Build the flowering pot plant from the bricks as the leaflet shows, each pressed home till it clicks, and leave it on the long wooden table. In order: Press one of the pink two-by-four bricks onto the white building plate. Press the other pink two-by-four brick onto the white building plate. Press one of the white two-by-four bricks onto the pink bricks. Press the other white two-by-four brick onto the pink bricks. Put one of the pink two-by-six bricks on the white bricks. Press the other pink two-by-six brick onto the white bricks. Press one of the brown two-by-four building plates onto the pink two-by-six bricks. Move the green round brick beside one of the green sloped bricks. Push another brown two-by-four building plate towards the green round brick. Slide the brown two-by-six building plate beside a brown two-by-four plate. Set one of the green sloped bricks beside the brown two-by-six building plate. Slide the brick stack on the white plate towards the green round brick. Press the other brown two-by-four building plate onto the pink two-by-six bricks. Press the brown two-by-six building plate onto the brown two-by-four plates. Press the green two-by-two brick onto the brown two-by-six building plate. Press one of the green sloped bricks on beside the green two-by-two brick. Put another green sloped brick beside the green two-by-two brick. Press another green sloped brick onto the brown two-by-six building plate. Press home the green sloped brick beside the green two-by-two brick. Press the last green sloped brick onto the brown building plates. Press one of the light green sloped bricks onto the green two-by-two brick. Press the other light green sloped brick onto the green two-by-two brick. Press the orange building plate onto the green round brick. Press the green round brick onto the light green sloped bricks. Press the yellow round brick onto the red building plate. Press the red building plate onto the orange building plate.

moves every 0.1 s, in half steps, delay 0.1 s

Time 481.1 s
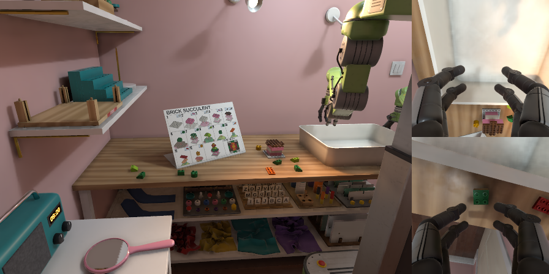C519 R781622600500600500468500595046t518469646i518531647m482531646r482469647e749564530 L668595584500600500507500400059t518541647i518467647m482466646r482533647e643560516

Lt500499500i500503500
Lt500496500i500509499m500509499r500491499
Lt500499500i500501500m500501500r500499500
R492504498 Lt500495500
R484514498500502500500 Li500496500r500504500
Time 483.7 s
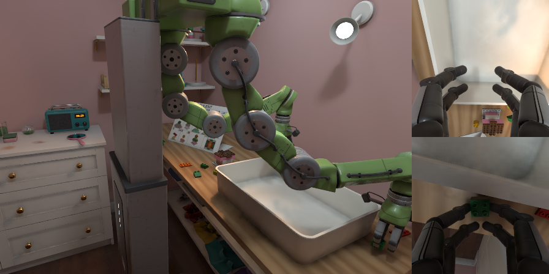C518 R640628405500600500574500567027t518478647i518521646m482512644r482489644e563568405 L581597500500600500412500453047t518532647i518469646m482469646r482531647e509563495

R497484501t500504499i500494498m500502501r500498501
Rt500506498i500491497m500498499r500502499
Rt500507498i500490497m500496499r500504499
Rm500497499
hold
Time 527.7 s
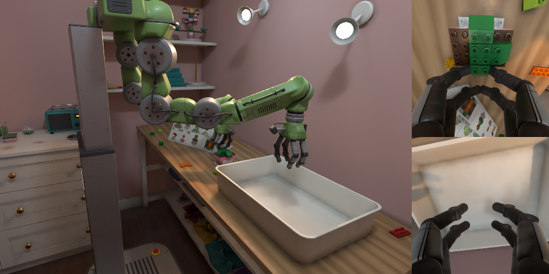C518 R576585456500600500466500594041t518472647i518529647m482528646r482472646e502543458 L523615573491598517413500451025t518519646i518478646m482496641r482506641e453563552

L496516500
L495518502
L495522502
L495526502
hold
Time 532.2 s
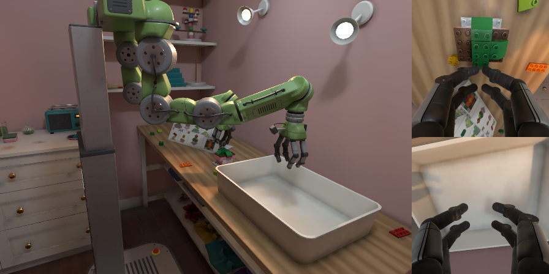C518 R577585456500600500466500594041t518472647i518529647m482528646r482472646e502543458 L524610573490598518413499451002t518509646i518491646m482489646r482508646e454560552

Lt500502501
hold
hold
L497506501499500497500
L497514501
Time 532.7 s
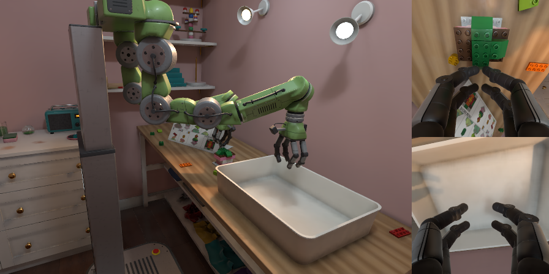C518 R577585456500600500466500594041t518472647i518529647m482528646r482472646e502543458 L524610573489598518413500451004t518510647i518490647m482490647r482510647e455560552

L497516501
L496520500
L496526500
L494530498t501497499i500497502
L494536499
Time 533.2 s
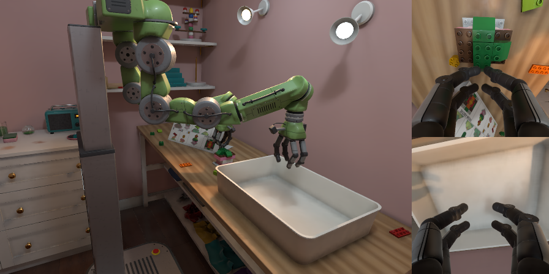C518 R576584456500600500466500594041t518472647i518529647m482528646r482472646e502543458 L524611573492598518413502451004t518513647i518493644m482490647r482510647e454561552

L494540499t501496499i500495504
L494540499t501497499i500495503m500502499r500499499
Lt501494498i500500501m500507497r500493497
L494530498502500505500t501490497i500506499m500512495r500488495
L494518498t501486495i500512496m500517492r500484493
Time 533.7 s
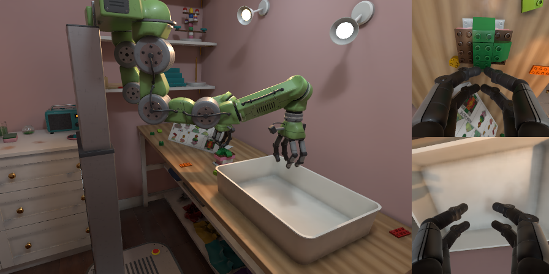C518 R576584456501600500466500594041t518472647i518529647m482528646r482472646e502543458 L524612573492598517413502451003t517513646i518494643m482493645r482507645e454562553

L496506500t502483493i500516493m500520489r500480490
L497492503t501490495i500512494m500517491r500484491
L495484502t501503503i500494504m500495502r500505502
L496478500t500503502
Li500495503
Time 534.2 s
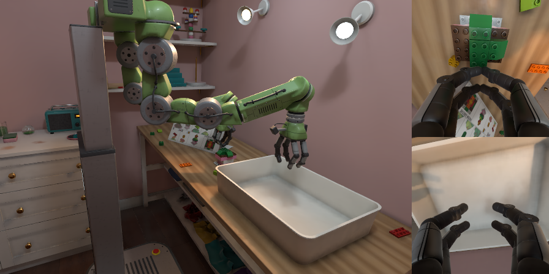C518 R577585456500600500466500594041t518472647i518529647m482528646r482472646e502543458 L524610573490598518412500452000t518509646i518492646m482492646r482508646e454561552

L496494500
hold
hold
L508500486500502500500
L518500469
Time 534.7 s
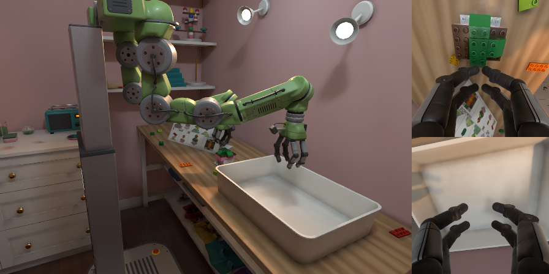C518 R577585456500600500466500594041t518472647i518529647m482528646r482472646e502543458 L524609573490598518413500452003t518510646i518490647m482490647r482510647e454561552

L523500462500502500500
L522500464500504500500
L522498464
L521500467
L512498481498502499500
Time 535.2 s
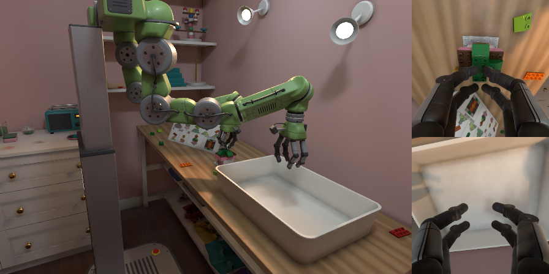C518 R577585456500600500466500594041t518472647i518529647m482528646r482472646e502543458 L530609563490598519411500454003t518510646i518490647m482490647r482510647e459559549

hold
L496498498
L496500500
hold
L497506501
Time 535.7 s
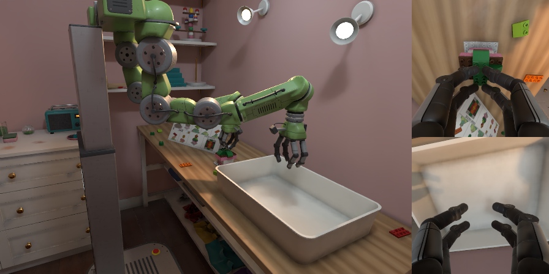C518 R576585456500600500466500594041t518472647i518529647m482528646r482472646e502543458 L532609561490598518411500455003t518510646i518490647m482490647r482510647e461559548

L496514500503500499500
L496518500
L496518500500500500500
L496524500t501501501
L497530503i500498501
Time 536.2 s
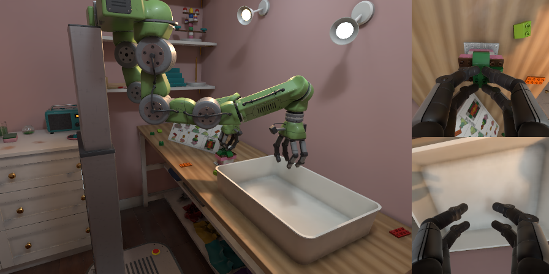C518 R576584455500600500466500594041t518472647i518529647m482528646r482472646e502543458 L532611561492598518411501455002t518509646i518492646m482490647r482510647e461560548

L494536504
L493540506i500496502
L493540506t502503503
Lt502504504i500494503
L491528507t501503502i500499501m500504498r500496498
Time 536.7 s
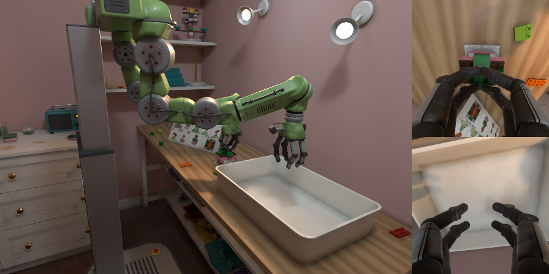C518 R576584455500600500466500594041t518472647i518529647m482528646r482472646e502543458 L533612560493598518411502455000t518505644i518494644m482490647r482510647e461560548

L487514505t500500501i500504500m500509496r500491496
L487504505t500501500i500502501m500507497r500493497
L488494503t500501501i500501502m500503499r500497499
L488486502t500502501i500500502m500501500r500499500
L493482501i500500501
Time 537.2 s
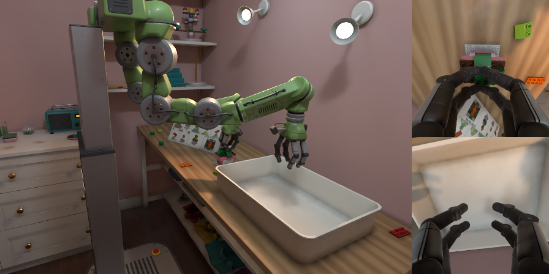C518 R577585456500600500466500594041t518472647i518529647m482528646r482472646e502543458 L532611561491598518411500455000t519507645i518494645m482493645r482507645e461560548

L497486501t500502501i500496501m500497501r500503501
L498494499r500503501
hold
hold
L486472513t500503500i500497500m500497500r500503500
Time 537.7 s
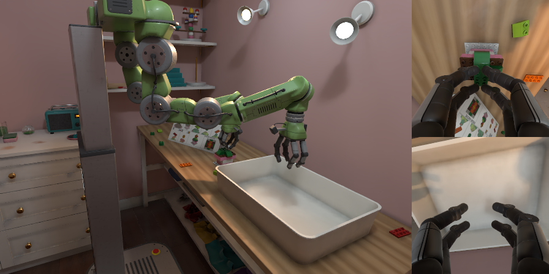C518 R577585456500600500466500594041t518472647i518529647m482528646r482472646e502543458 L532609561491598519411500455004t519509647i518490646m482491646r482509646e461559548

L470446529498500499500t500509500i500492500m500491500r500509500
L445454552494502498500t500514500i500487500m500486500r500514500
L422476575493502497500t500516500i500483500m500483500r500517500
L413494586491502496500t500514500i500485500m500485500r500515500
L415500585490502498500t500508500
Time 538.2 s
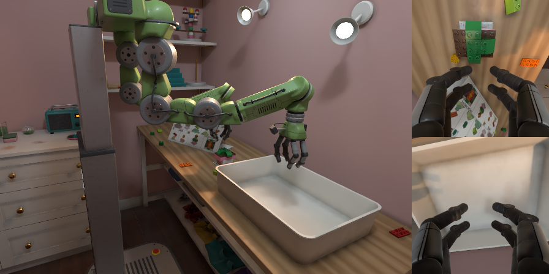C518 R576585456500600500466500594041t518472647i518529647m482528646r482472646e502543458 L519601573494599515410501456035t519526647i518475646m482475646r482525646e451559552

Re502502501 L415504585490502498500e438504521
L415504585490504498500
L415504585491504496500
L415506585491504496500
L413506586493504497500
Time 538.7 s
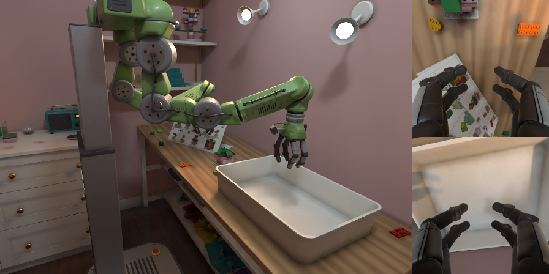C518 R576585456500600500466500594041t518472647i518529647m482528646r482472646e502543458 L498602596498600505409501459047t519531647i518468646m482468646r482532646e435561557

L411506586494504499500
L410506583496504500500
L409506580
L407508580500504500500
L405506579502504501500
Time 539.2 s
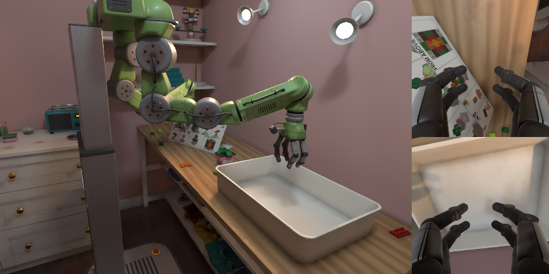C518 R576585456500600500466500594041t518472647i518529647m482528646r482472646e502543458 L474603618500600500408500462047t519531647i518468646m482468646r482532646e426561561

L403506578501504503500
L402506575501504503500
L402506575502504501500
L403506578504504502500
L409506579506504502500
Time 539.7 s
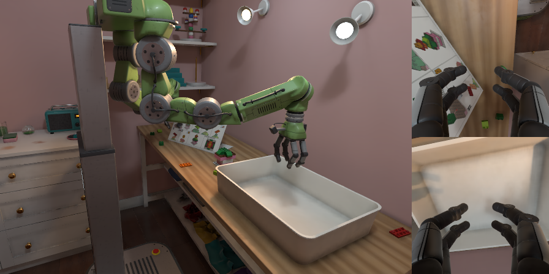C518 R576585456500600500466500594041t518472647i518529647m482528646r482472646e502543458 L449605639501600499406501465047t519531647i518468646m482468646r482532646e422560568

L417504582509504504500
L422502584515504506500
L427500584518504508500
L432500582521504507500
L436500583521502507500
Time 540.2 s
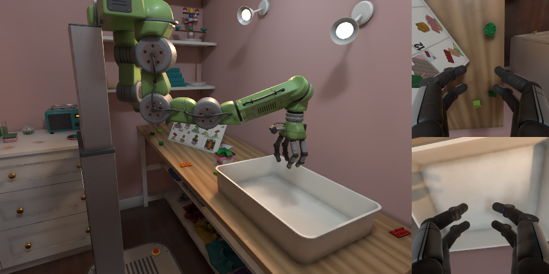C518 R576584456500600500466500594041t518472647i518529647m482528646r482472646e502543458 L428607661497600509405500469047t519531647i518468646m482468646r482532646e419560580

L438504582521502507500
L438506582523504508500
L438514582523502508500
L440526579521502507500
L448544569517502505500
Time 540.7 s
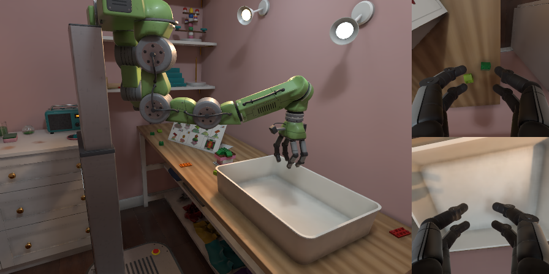C518 R576584456500600500466500594041t518472647i518529647m482528646r482472646e502543458 L411609684492596527404500471047t519531647i518468646m482468646r482532646e415560590

L458556556515502505500
L474556535512502503500
L489548515508502501500
L498526504
L500506500
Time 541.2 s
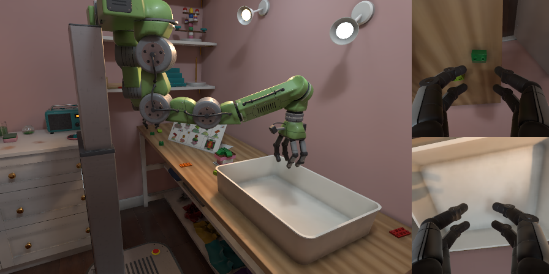C518 R576584456500600500466500594041t518472647i518529647m482528646r482472646e502543458 L403623695490593535404500473047t519531647i518468646m482468646r482532646e412560596

L501498498
hold
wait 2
L501498498
L502496496
hold
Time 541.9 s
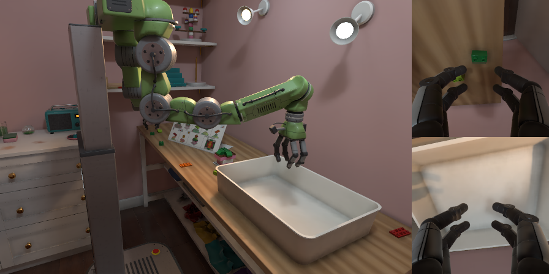C518 R576584456500600500466500594041t518472647i518529647m482528646r482472646e502543458 L403623695490593536404500473047t519531647i518468646m482468646r482532646e412561595

hold
hold
L500510504
L501520509503498499500
L499524506
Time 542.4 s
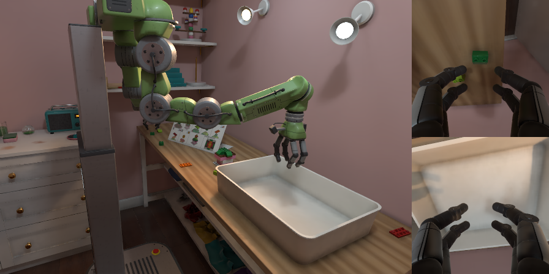C518 R576584456500600500466500594041t518472647i518529647m482528646r482472646e502543458 L404625696490593536404500473047t519531647i518468646m482468646r482532646e412561596

L500524500t500497500i500503500m500502500r500498500
L499522497t500491500i500508500m500508500r500492500
L499522497t500495500i500505500m500505500r500495500
L499518497t500492498i500511498m500511498r500489498
L498510499t500498500i500502500m500501500r500499500
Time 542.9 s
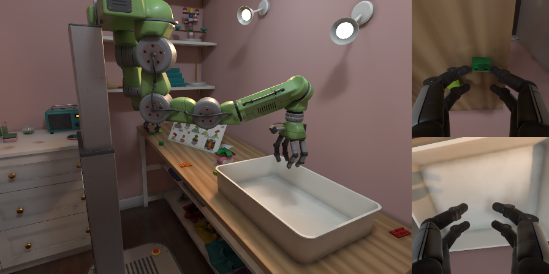C518 R576584456500600500466500594041t518472647i518529647m482528646r482472646e502543458 L404632696490593536404501472035t519525647i518474646m482474646r482526646e412561597

Lt500496501i500504501m500504501r500496501
Lt500501501i500500501m500500501r500500501
Lt500490496i500516494m500515495r500485495
Lt500481491i500529487m500527488r500473488
Lt500480491i500529487m500526488r500474488
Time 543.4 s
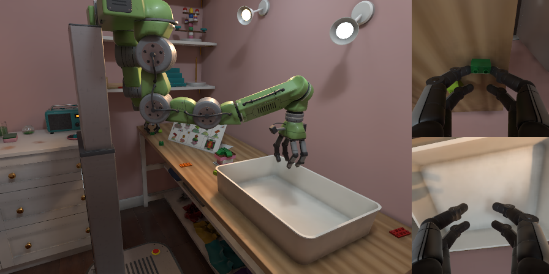C518 R576584456500600500466500594041t518472647i518529647m482528646r482472646e502543458 L404632696490593537404501472027t519521646i518479646m482485644r482515644e412561597

Lt500480492i500527489m500515494r500485494
Lt500483494i500524491m500506498r500494498
Lt500485495i500521492m500504499r500496499
L499492497t500488496i500519494m500501500r500499500
L499486497t500490497i500516495m500499501r500501501
L501476498t500491498i500513497m500497502r500503502
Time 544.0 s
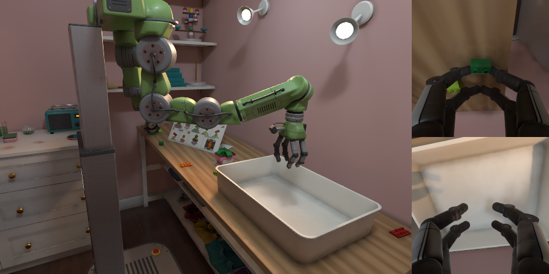C518 R576584456500600500466500594041t518472647i518529647m482528646r482472646e502543458 L404632696490593537404501472026t519521646i518479646m482493641r482507641e412562597

L501468498t500493498i500511497m500495502r500505502
L499462497t500494498i500509498m500494502r500506502
L499462497t500495498i500507498m500493502r500507502
L498474499t500496499i500505499m500494502r500506502
Li500506499
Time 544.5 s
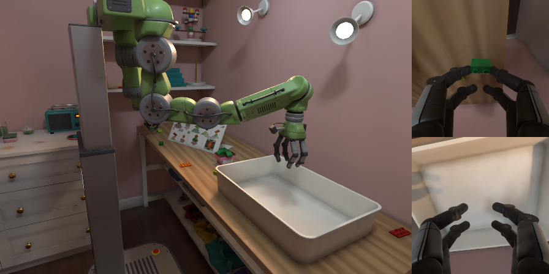C518 R576584456500600500466500594041t518472647i518529647m482528646r482472646e502543458 L404623696490592537404501472028t519522647i518478646m482485645r482515645e412561596

L498498499t500493498i500510497m500502499r500498499
Lt500492497i500512496m500505498r500495498
L501498494497500501500t500489497i500515495m500508497r500492497
L513496471491504501500t500481493i500526489m500517493r500483493
L525492448484508497500t500473487i500538480m500526485r500474485
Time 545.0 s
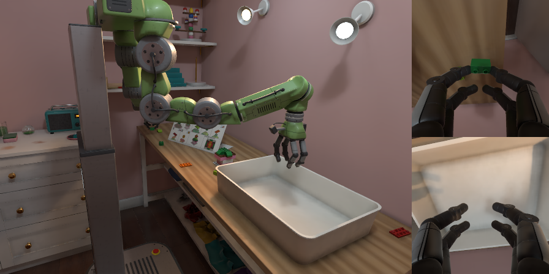C518 R576584456500600500466500594041t518472647i518529647m482528646r482472646e502543458 L405623694490594534404499474026t519520646i518478646m482493642r482507642e413561595

L530492435476510496500m500521487r500479487
L532490431469512495500t500472487i500540479m500521488r500479488
L534492432467512495500
L534492432468512493500
L538492427472516494500
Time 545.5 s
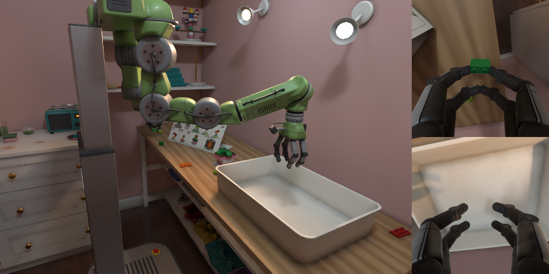C518 R576584456500600500466500594041t518472647i518529647m482528646r482472646e502543458 L413621677496599513401498483025t519519646i518479646m482495641r482505641e414561592

L546492418476518494500
L557488409485520495500
L565486404494524499500
L576484409497526501500
L586482417498526499500
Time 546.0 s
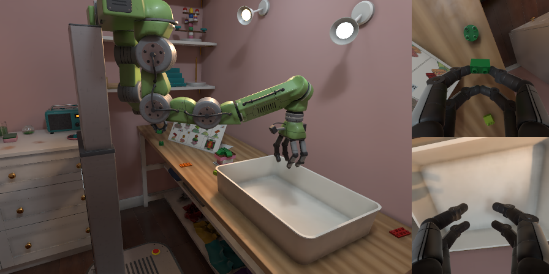C518 R576584456500600500466500594041t518472647i518529647m482528646r482472646e502543458 L430618652499600501400499504025t519519646i518479646m482495641r482505641e418564576

L592482429496528498500
L597484433496528498500
L598486435498528499500
L596484435498530499500
L595482432498530499500
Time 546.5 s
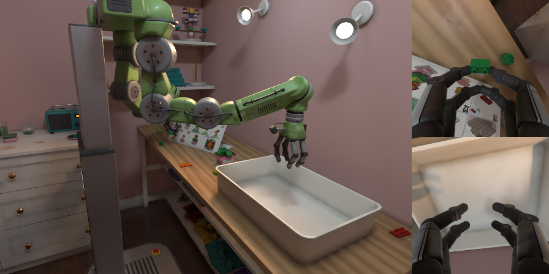C518 R576585456500600500466500594041t518472647i518529647m482528646r482472646e502543458 L452614636499600500404499527025t519519646i518479646m482495641r482505641e422564567

L592482429498530499500
L591484426499528497500
L590484423499528497500
L588482422499530497500
L586482422498530499500
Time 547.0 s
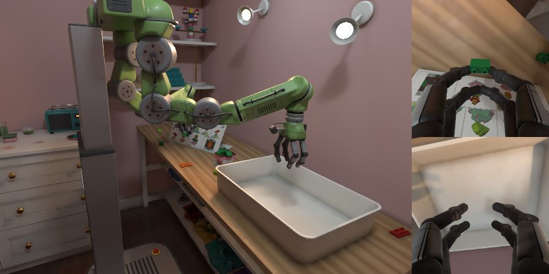C518 R576585456500600500466500594041t518472647i518529647m482528646r482472646e502543458 L477610616499600501414499552025t519519646i518479646m482495641r482505641e426564561

L585484419496528498500
L583484418496528498500
L583484418499528497500
L585484419499526497500
L589486425500524496500
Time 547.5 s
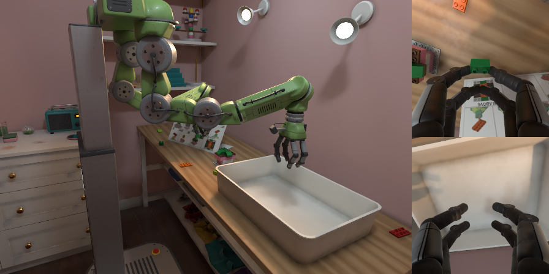C518 R576585456500600500466500594041t518472647i518529647m482528646r482472646e502543458 L500606595499600500431499572025t519519646i518479646m482495641r482505641e434562559

L590488432501524494500
L584488442506520485500
L575490452510516476500
L569494456513514471500
L566496459515514471500
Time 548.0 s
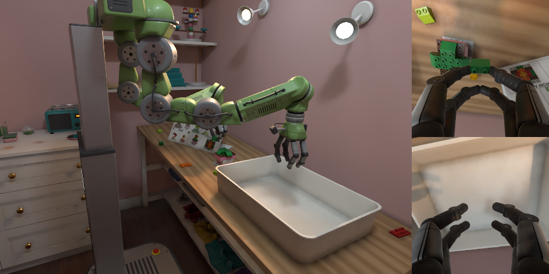C518 R577585456500600500466500594041t518472647i518529647m482528646r482472646e502543458 L523603579510599506445501584025t519519646i518479646m482495641r482505641e444562556

L563500460515512471500
L562506463513512475500
L549516471508508482500
L535522480505506489500
L517516490503502493500
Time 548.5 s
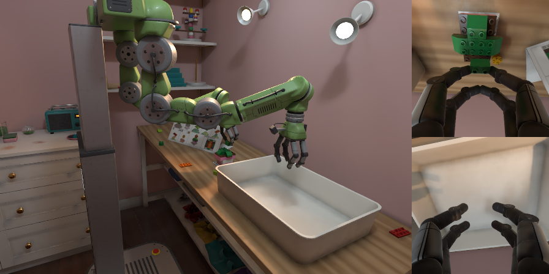C518 R577585456500600500466500594041t518472647i518529647m482528646r482472646e502543458 L539606570530594514454501589025t519519646i518479646m482495641r482505641e446566551

L503506497
hold
hold
hold
hold
L497500503
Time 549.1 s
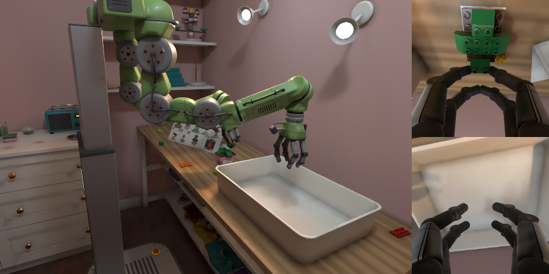C518 R576585456500600500466500594041t518472647i518529647m482528646r482472646e502543458 L540607569532594515454501589025t519519646i518479646m482495641r482505641e445567551

hold
hold
hold
L497510503501502498500
L497522503499504497500
L497524501499502497500
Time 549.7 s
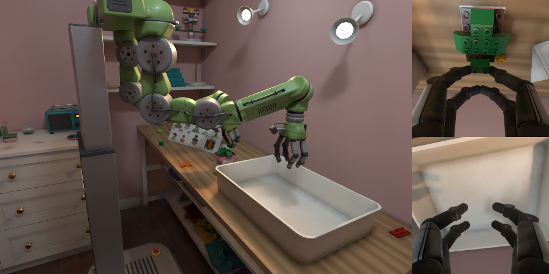C518 R576585456500600500466500594041t518472647i518529647m482528646r482472646e502543458 L540608569533593515455501589025t519519646i518479646m482495641r482505641e445568551

L497520501
L497514501
L497506501
hold
L497500501
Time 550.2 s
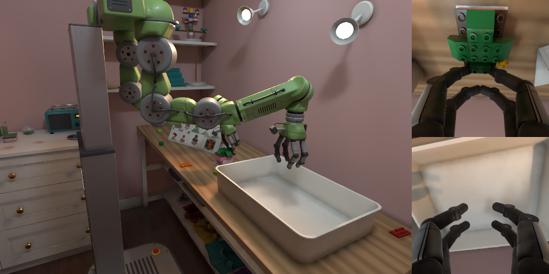C518 R576585456500600500466500594041t518472647i518529647m482528646r482472646e502543458 L540613569534593514456502590025t519519646i518479646m482495641r482505641e444569551

Li500541478
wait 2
L496500498
L496500498503498499500
L496502498
L498502499501500498500
L498504499
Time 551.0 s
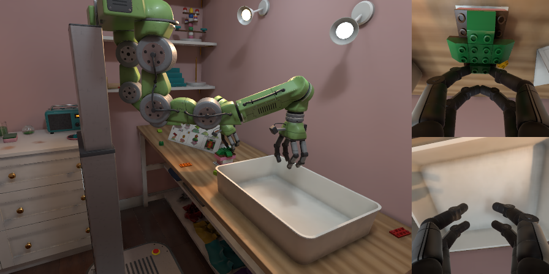C518 R576585456500600500466500594041t518472647i518529647m482528646r482472646e502543458 L540614569534593516455501589025t519519646i518479646m482495641r482505641e443569550

L497504501
L497506501
L497510501
L499516502
L499520502
